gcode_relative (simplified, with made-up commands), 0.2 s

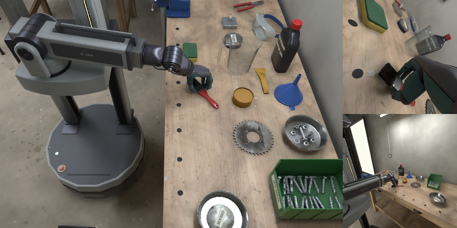R 102 603 20, 22 17 -96, -61 79 0, 36, tips 15 19 122, 21 70 123, 4 70 123, -12 65 120, -28 67 108. Camera 822 485 869, -57 0 -82, 0 100 0

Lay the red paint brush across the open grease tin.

G91 G1 X0.0 Y-0.1 Z21.0 A0.0 B0.0 C0.0 S18.6
M100 (thumb) -0.1 1.3 -0.1
M100 (index) 0.2 -4.4 0.1
M100 (middle) -0.1 -3.5 0.0
M100 (ring) 0.0 -3.2 0.0
M100 (little) 0.0 -3.0 0.0
